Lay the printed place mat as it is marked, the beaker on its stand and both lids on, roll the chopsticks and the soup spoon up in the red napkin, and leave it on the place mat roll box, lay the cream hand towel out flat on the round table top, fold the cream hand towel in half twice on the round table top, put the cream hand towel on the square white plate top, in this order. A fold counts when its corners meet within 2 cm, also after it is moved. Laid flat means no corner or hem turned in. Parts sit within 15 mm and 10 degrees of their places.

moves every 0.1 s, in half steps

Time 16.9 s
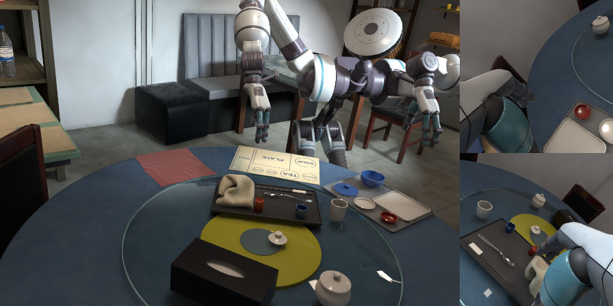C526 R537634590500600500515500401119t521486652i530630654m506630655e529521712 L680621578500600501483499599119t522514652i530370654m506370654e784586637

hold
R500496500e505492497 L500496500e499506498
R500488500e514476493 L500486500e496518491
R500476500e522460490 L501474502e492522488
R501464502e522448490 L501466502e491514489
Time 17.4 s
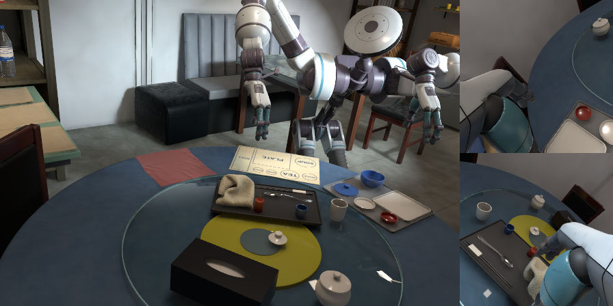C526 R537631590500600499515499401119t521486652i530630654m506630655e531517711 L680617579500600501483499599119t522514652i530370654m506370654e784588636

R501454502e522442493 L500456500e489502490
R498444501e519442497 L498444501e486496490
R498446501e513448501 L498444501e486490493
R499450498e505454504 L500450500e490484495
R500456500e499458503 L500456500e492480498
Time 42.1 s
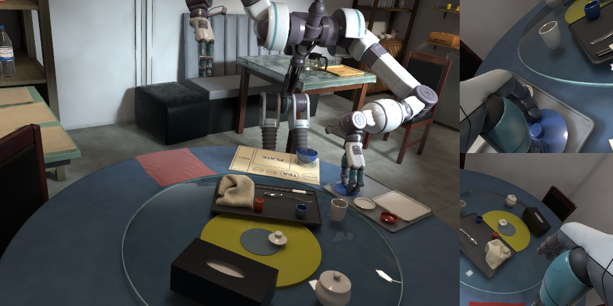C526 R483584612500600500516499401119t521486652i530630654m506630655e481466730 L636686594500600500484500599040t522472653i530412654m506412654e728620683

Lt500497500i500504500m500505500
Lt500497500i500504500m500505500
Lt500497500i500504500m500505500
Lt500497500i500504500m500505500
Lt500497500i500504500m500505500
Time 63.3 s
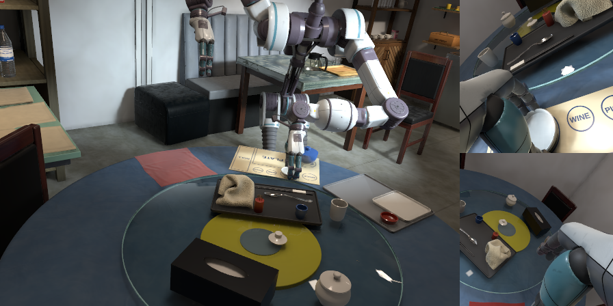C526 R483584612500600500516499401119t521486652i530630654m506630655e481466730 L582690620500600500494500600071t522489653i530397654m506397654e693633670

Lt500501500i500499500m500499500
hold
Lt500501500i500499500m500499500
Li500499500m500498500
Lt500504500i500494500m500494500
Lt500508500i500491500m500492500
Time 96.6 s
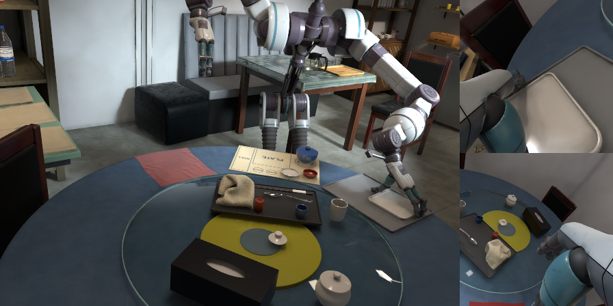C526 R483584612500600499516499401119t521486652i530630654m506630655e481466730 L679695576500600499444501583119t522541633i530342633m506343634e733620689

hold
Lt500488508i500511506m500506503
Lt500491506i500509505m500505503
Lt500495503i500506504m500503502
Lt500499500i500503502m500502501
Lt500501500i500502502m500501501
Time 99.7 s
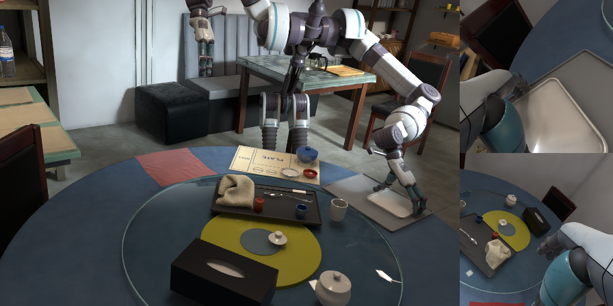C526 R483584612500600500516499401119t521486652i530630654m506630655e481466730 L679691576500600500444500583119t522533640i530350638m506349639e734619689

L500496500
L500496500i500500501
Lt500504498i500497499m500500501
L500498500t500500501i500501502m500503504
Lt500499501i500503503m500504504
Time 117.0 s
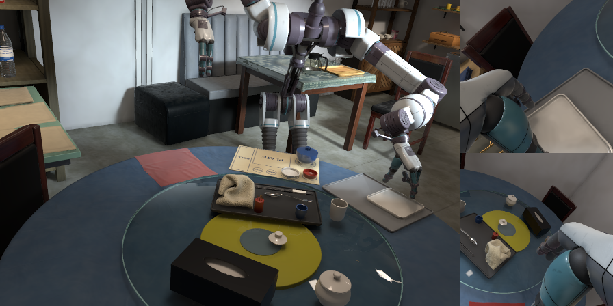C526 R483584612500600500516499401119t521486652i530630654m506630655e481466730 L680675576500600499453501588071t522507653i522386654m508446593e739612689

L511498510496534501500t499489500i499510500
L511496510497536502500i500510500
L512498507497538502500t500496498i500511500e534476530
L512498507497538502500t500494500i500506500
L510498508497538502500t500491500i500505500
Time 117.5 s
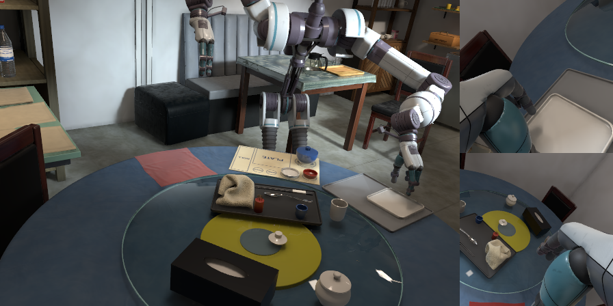C526 R483584612500600499516499401119t521486652i530630654m506630655e481466730 L682674578499600496483503598051t521494653i521400654m508446593e747607697

L511498510497538502500t500490500i500504500
L513496508496538501500t500489500
L513498508497538502500t500498500i500503500
L512498507498536501500t501490500i502512499m500500497
L512500507498536501500t500499500i500501500m500500501
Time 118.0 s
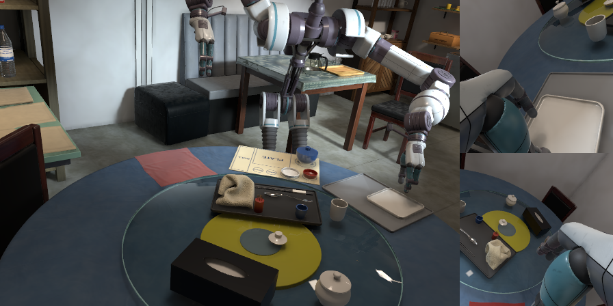C526 R483584612500600499516499401119t521486652i530630654m506630655e481466730 L685673580497600494516506599033t522482653i522410654m508446591e753603703

L512498507497538502500t500496500i499497500m500500501
L513498508497538502500e515470509
L511498510497538502500
L512496507498536501500
L512500507498538501500
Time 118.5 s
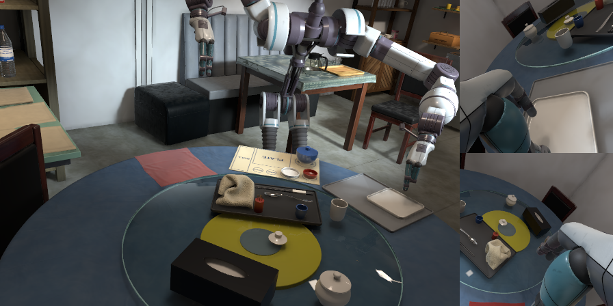C526 R483584612500600499516499401119t521486652i530630654m506630655e481466730 L687673582494600493544509589035t521480653i521404654m508446593e756596705

L512498507498538501500
L512498507497538502500
L512498507497536502500
L512498507497538499500
L509498506497536499500
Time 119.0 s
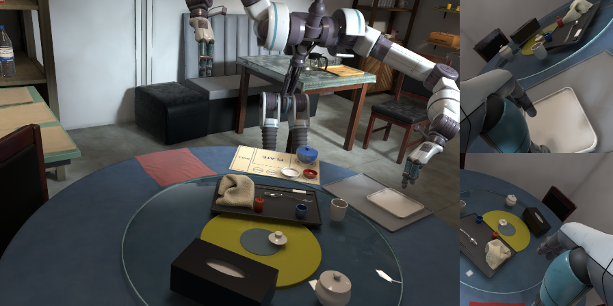C526 R483584612500600499516499401119t521486652i530630654m506630655e481466730 L690672584491599492573512568035t521480653i521404654m508446593e756597705

L505500504498524501500
hold
hold
hold
L505500504499514498500e497498495
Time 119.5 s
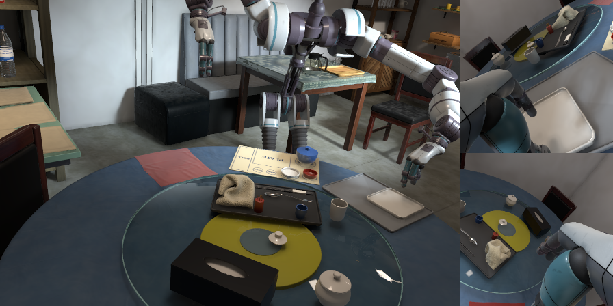C526 R483584612500600500516499401119t521486652i530630654m506630655e481466730 L691672584490599492578513562035t521480653i521404654m508446593e755599705

L508502505496528498500
L508504505494536499500
L506508506494538499500
L506506506493538497500
L508504505493536497500
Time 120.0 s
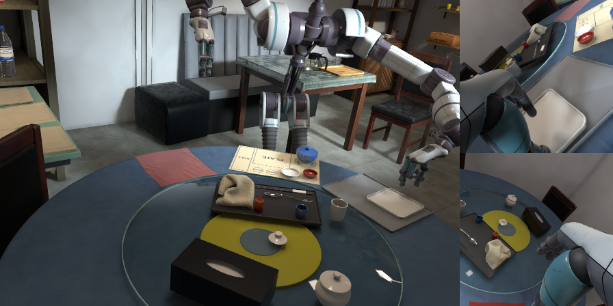C526 R483584612500600500516500401119t521486652i530630654m506630655e481466730 L692673585489599490592514537035t521480653i521404654m508446593e752602702

L509506506493536497500e487504480
L506506506493536497500
L508504505493536497500
L508504505493536497500
L508506505493536497500
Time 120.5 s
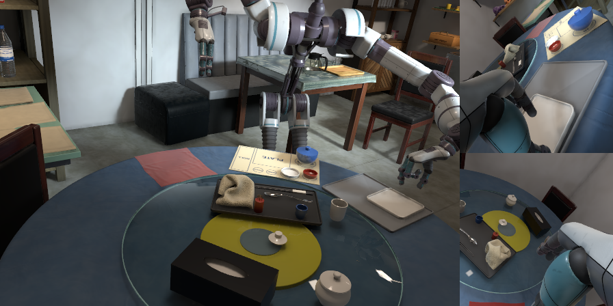C526 R483584612500600500516500401119t521486652i530630654m506630655e481466730 L695674587487598487599513502035t521480653i521404654m508446593e748604697

L506506506493538497500
L506506506495538496500
L506506506495536496500e481494472
L508506505495536496500e483492473
L508506505493536497500e483494473
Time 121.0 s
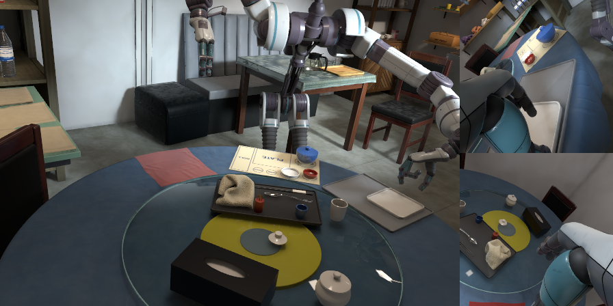C526 R483584612500600500516500401119t521486652i530630654m506630655e481466730 L696675588484598485594510469035t521480653i521404654m508446593e744604691

L508506505493536497500
L508506505493536497500
L506506506495538496500
L508506505495536496500
L505504504493536497500
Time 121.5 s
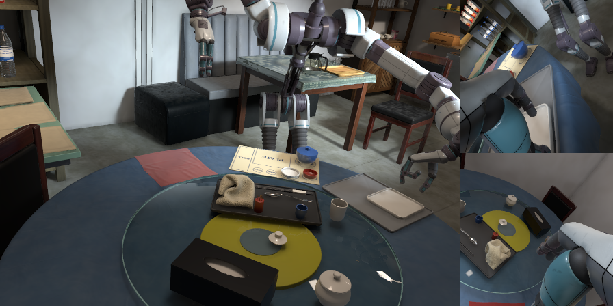C526 R483584612500600500516500401119t521486652i530630654m506630655e481466730 L698677589482597485581506442035t521480653i521404654m508446593e739603685

L508504505492536495500
L508504505492536495500
L506504506495532496500e488488482
L504504502496524498500
L504502502499516498500
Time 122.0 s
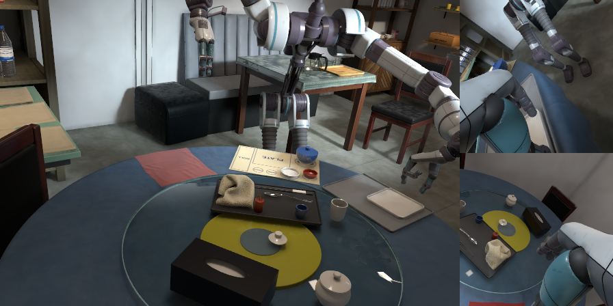C526 R483584612500600500516499401119t521486652i530630654m506630655e481466730 L700678590479597484561500421035t521480653i521404654m508446593e736602681

L503502501499508498500
hold
L500500500
hold
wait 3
R499500498499500498500
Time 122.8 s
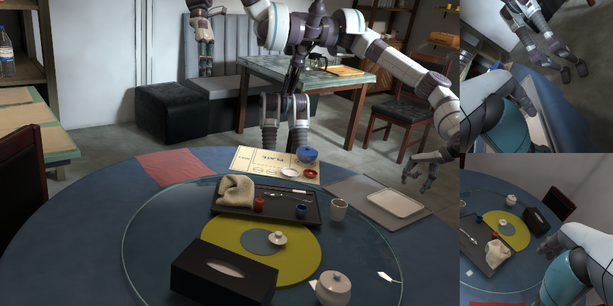C526 R483584612500600500516500401119t521486652i530630654m506630655e481466730 L700678591479597485559500419035t521480653i521404654m508446593e736602680

R498502497
R497502495496500498500
R496504493495500496500
R496504493494500494500
R495506492494502494500
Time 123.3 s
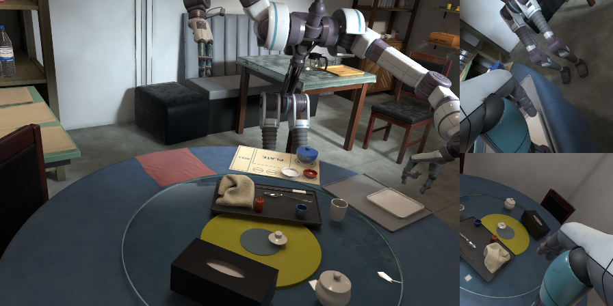C526 R482585610503600496516496401119t521486652i530630654m506630655e476469731 L700678591479597485559500419035t521480653i521404654m508446593e736602680

R495504489493502493500e477518505
R494506487493502493500e473522506
R494506487490500492500e468526509
R495508484490502492500e463532510
R492510484489502490500e461536509
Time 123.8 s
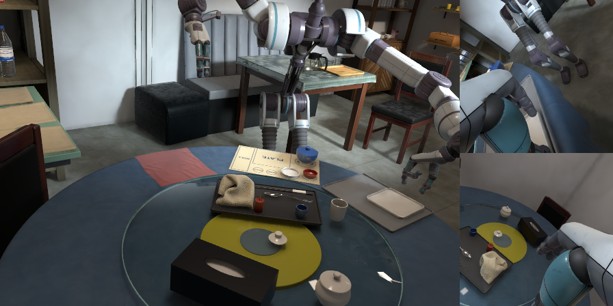C526 R481586607509599489514488402119t521486652i530630654m506630655e469475733 L700678590479597485559500419035t521480653i521404654m508446593e736602680

R494512483489502490500
R492512481489502490500
R494514480488504489500
R493516478488504489500
R495516477488504489500
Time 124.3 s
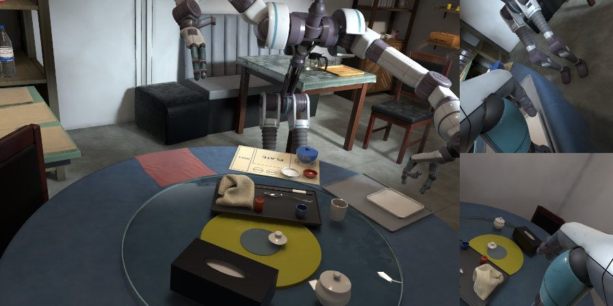C526 R479589601518596479510477403119t521486652i530630654m506630655e458487735 L700678591479597485559500419035t521480653i521404654m508446593e736602680

R494520476488504489500e454558503
R495522474487506487500e453562502
R497524473487506487500e454568499
R500526471488506489500
R502530470488506489500
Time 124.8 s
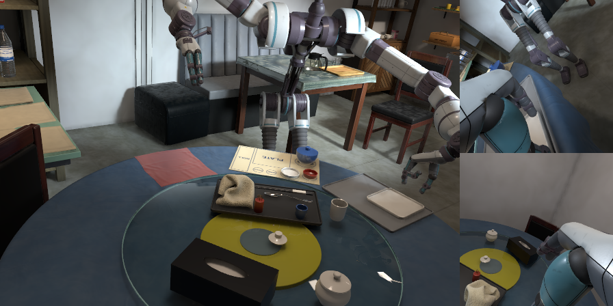C526 R479595594527591469502467406119t521486652i530630654m506630655e447502735 L700678591479597485559500419035t521480653i521404654m508446593e736601680

R505530468488506489500
R509534466490506488500
R511536466491506487500
R516538463492506488500
R522540464492506488500e470596479
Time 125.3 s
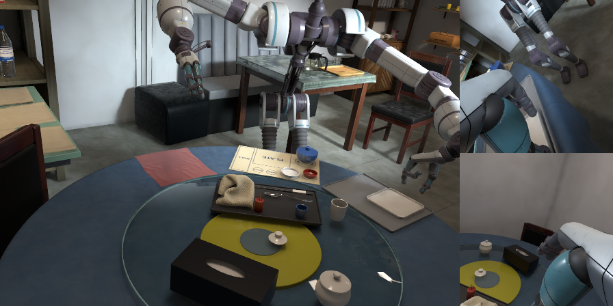C526 R481603585534585460494459409119t521486652i530630654m506630655e437523731 L700678591479597485559500419035t521480653i521404654m508446593e736601680

R528544463494506487500e473602477
R534546461495506489500e477604472
R540546459498504489500e484598465
R548544459498504489500
R556548461500502488500
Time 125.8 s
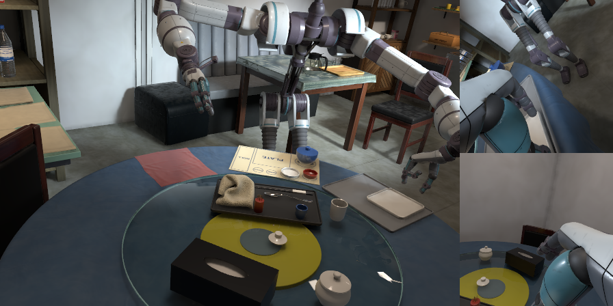C526 R491614575541580456486458410119t521486652i530630654m506630655e432548723 L700678591479597485559500419035t521480653i521404654m508446593e736601680

R565546460501502490500
R571544459501500490500
R577544461503500491500
R585542461503498491500e518594443
R592540462505496492500
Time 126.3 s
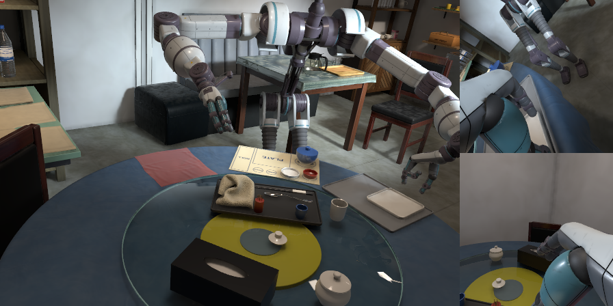C526 R509626566548577458482461409119t521486652i530630654m506630655e434571711 L700678590479597485559500419035t521480653i521404654m508446593e736602680

R602538459506494494500
R610542459507492496500
R597540463508494497500
R600542466508492497500
R598538467507492500500
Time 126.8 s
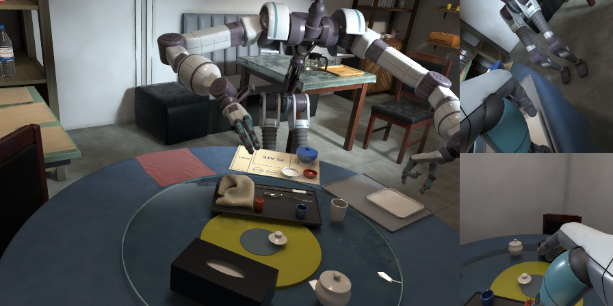C526 R535636556554577466486468406119t521486652i530630654m506630655e444591693 L700678590479597485559500419035t521480653i521404654m508446593e736602680

R600538466508490502500
R600538466509490503500
R601538468509490506500
R600536470510488508500
R602532474510488508500
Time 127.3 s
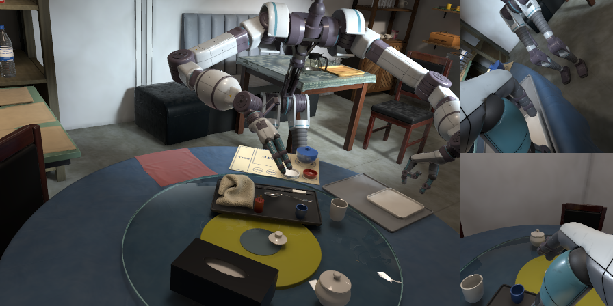C526 R560646549553582478497476403119t521486652i530630654m506630655e459603675 L700678590479597485559500419035t521480653i521404654m508446593e736602680

R605526477508486509500
R609526484507484510500
R608520487507484510500
R606516491507484510500
R605512493507484510500
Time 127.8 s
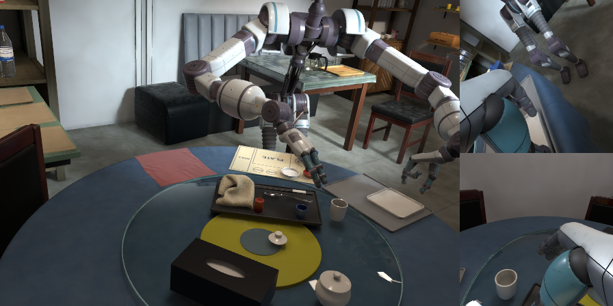C526 R587652545549587491512483402119t521486652i530630654m506630655e477609659 L700678591479597485559500419035t521480653i521404654m508446593e736602680

R604510499507482510500
R602504503504482509500e572496449
R596502504504482509500
R593498506504482509500
R590500510504482509500
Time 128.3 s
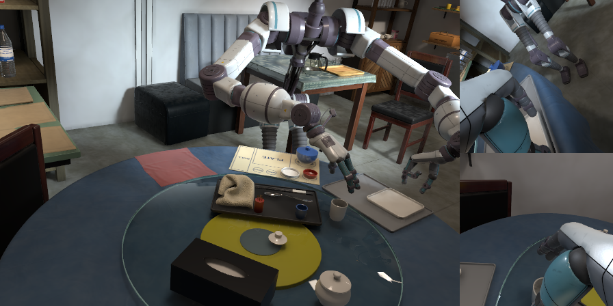C526 R612654546541591502529489405119t521486652i530630654m506630655e495609646 L700678591479597485559500419035t521480653i521404654m508446593e736601680

R586496511502482511500
R583494513502482511500e560486463
R575494513501484509500e556484466
R569492515501484509500e554484472
R565490515501486509500e551486476
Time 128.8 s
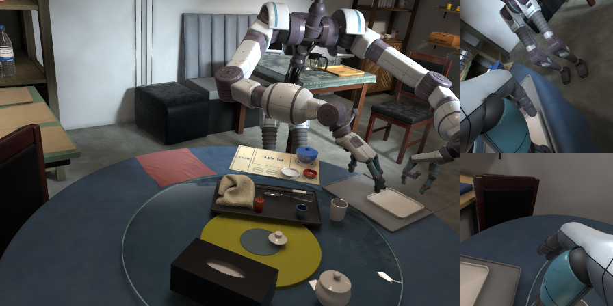C526 R632653550532594510543494410119t521486652i530630654m506630655e511606637 L700678591479597485559500419035t521480653i521404654m508446593e736602680

R560490516500486507500e550486477
R553496516502488506500e545490480
R548492512502488506500e540488484
R545492514502490506500e538488485
R536494512499490506500e533488488
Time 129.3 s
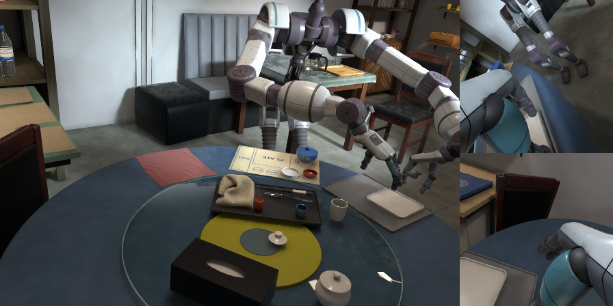C526 R646651554525596514553498415119t521486652i530630654m506630655e522603632 L700678591479597485559500419035t521480653i521404654m508446593e736602680

R532492513499492506500
R527494509499492503500
R523496509501494502500
R515498505501496502500
R511496502499498503500
